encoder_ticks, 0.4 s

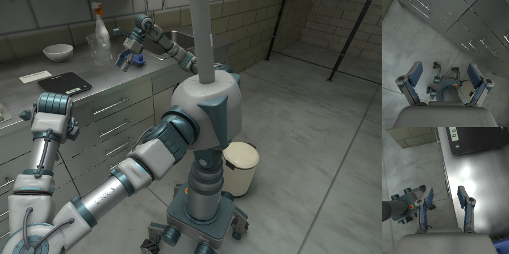R joints 84 41 -36 110 -89 95 -2, 526 -130 1007, 27 56 -78, 90 -44 0, 55. L joints 59 77 -20 139 88 -95 -108, 409 309 924, 42 -12 -90, 24 -94 24, 96. Torso joints 196. Base. Camera -171 598 1441, 31 -71 -63, -90 -44 5
3003,2513,1635,3296,1037,3123,2030,55,2714,2926,1825,3626,3054,966,816,96,196,0,0,2048

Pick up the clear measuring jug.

3098,2487,1617,3051,1043,3195,1856,39,2714,2926,1825,3626,3055,966,816,96,196,0,0,2048
